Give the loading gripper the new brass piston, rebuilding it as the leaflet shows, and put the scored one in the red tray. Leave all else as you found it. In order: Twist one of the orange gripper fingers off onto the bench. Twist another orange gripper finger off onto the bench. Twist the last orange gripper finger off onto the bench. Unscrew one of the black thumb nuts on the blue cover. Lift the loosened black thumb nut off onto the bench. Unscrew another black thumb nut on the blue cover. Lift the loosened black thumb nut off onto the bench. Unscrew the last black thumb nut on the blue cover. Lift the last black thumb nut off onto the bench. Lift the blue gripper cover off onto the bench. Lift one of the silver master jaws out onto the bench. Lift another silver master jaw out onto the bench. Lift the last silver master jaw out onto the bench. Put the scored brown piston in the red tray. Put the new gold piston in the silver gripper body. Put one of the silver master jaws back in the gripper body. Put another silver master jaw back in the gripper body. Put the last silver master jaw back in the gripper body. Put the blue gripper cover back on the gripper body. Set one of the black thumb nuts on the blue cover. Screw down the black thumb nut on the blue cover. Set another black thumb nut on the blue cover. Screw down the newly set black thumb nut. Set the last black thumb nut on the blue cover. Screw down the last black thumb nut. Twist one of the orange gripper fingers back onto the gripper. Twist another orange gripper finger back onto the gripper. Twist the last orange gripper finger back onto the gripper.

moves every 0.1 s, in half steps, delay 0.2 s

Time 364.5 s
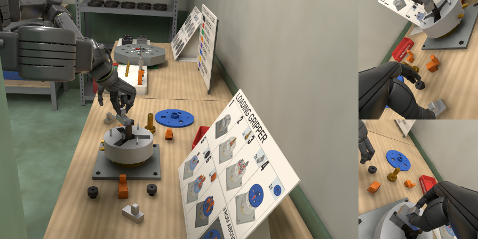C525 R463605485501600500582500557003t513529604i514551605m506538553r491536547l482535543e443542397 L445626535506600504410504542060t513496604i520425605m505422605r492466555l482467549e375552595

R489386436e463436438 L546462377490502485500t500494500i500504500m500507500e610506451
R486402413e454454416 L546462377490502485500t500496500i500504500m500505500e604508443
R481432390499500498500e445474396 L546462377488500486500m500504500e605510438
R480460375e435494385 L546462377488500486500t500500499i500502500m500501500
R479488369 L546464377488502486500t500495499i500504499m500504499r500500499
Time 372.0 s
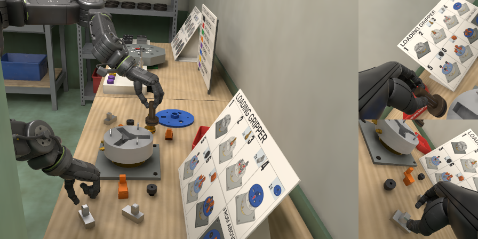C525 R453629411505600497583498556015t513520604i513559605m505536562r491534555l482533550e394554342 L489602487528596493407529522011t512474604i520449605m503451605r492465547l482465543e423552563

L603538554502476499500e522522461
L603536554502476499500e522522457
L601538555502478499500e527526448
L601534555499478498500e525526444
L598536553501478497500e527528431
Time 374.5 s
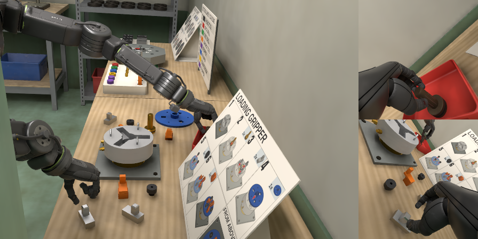C525 R453629411505600497583498556015t513520604i513559605m505536562r491534555l482533550e394554342 L530630507527596502404527492015t511476604i520447606m503449605r491464547l482465543e432569537

Lt501508500i500492500m501490500l500500502
Lt501505500m501492500r500502505l500501503
Lm502496500r500501503l501502505
L496496502r500501506l500501503
L496480502m501500500
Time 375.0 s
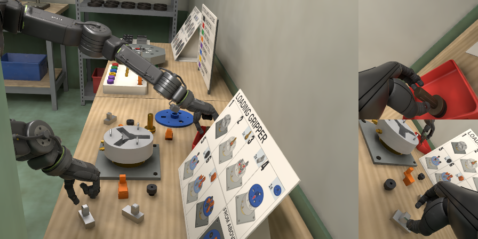C525 R453629411505600497583498556015t513520604i513559605m505536562r491534555l482533550e394554342 L530630507527596502404527492031t512483604i520439606m504439606r491466551l482466546e432569537

L493462504500502500500r500500504l500500501
L476450510502512504500l501500501e495460546
L453450522504522507500e484452576
L424466536504538512500l501500501e472450601
L403484544504548516500
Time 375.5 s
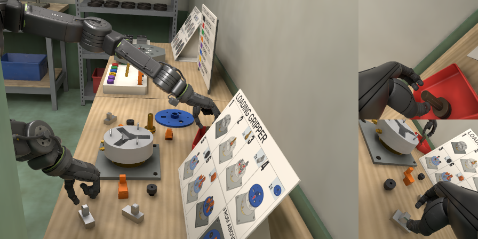C525 R453629411505600497583498556015t513520604i513559605m505536562r491534555l482533550e394554342 L528624508527596502404527496031t512483604i520439606m505439606r491466555l482467548e432566541

L390496549505556518500
L387502551506558520500l500500501
L384502550506558520500
L386502549506558520500
L386502549506558520500
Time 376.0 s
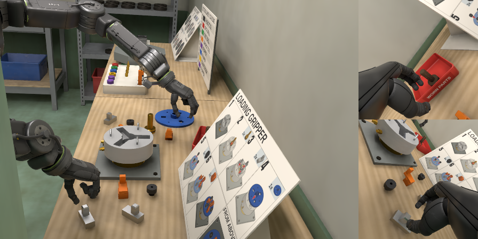C525 R453629411505600497583498556015t513520604i513559605m505536562r491534555l482533550e394554342 L505621518515599498408514536031t512483604i520439606m505439606r491466556l482467550e420554567

L391502546506556520500
L407500538504548516500l500501500
L427500529503538514500
L455500517500524509500
hold
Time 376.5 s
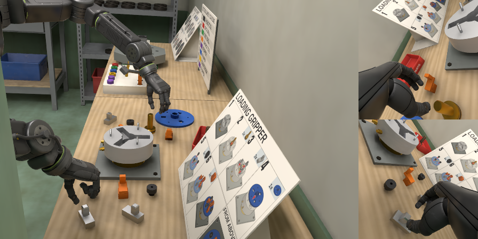C525 R452629411505600497583498556015t513520604i513559605m505536562r491534555l482533550e394554343 L484622527503600500427502568031t512483604i520439606m505439606r491466556l482467550e408551580

hold
hold
hold
L496516500503500501500e511500492
L496534500
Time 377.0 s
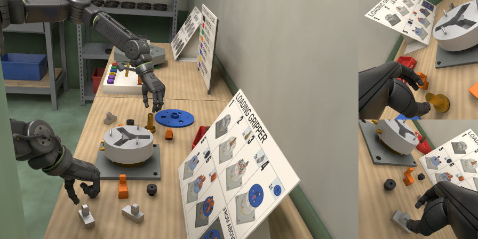C525 R453629411505600497583498556015t513520604i513559605m505536562r491534555l482533550e394554343 L481622528500600499430501572031t512483604i520439606m505439606r491466556l482468550e406552581

L496544500
L497544499t501498501i500504500m500503500
L498534501t501492501i500509500m500509500
L498526501t500488500i500512500m500512500
Lt500496499i500503499m500502499
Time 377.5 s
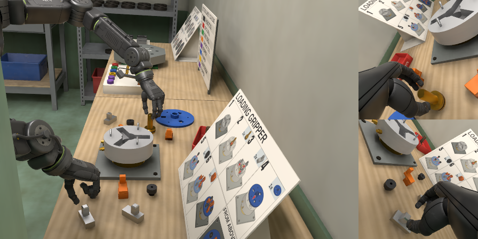C525 R453629411505600497583498556015t513520604i513559605m505536562r491534555l482533550e394554343 L481629528500600500430499572029t512482605i520440606m505441606r491466556l482468550e408554580

L497506499500498500500t501487496i499507498m500506497r500500498l501499499
Lt503478492i498511496m500510495l501500498
Lt503472488i498515495m499514494r500500497
Ll501500498
Li498514495m499513494r500500498l501500498
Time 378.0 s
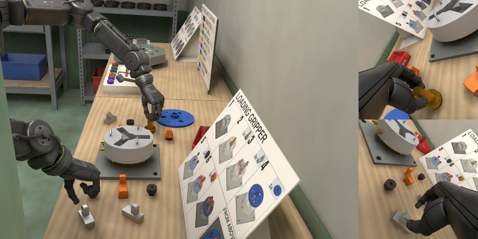C525 R453629411505600497583498556015t513520604i513559605m505536562r491534555l482533550e394554343 L481632528500600500430500571012t513473604i520448605m505448605r491466554l482467548e408555579

L498498501r500500498
L498496501t504474488r500500498l500500498
L498484501
L497466499i497515494r500500498l500500498
L497446499
L497438499
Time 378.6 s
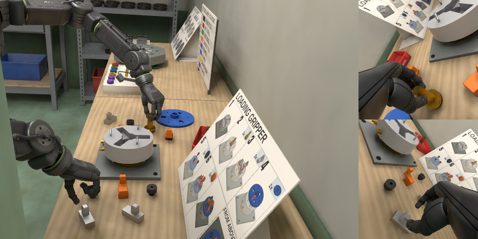C525 R453629411505600497583498556015t513520604i513559605m505536562r491534555l482533550e394554343 L481631528500600500430499571011t513472604i521448605m504449605r492466551l482467545e408555579

L497450499r500499498l500499499e499478503
L497472499e503482501
Re505498502 Le504492498
hold
hold
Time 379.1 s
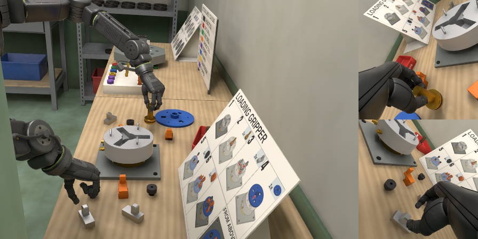C525 R453629411505600497583498556015t513520604i513559605m505536562r491534555l482533550e394554342 L481622528500600501430500571011t513472604i520448605m504449605r492466548l482466544e407550581

hold
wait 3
L496496497
hold
hold
hold
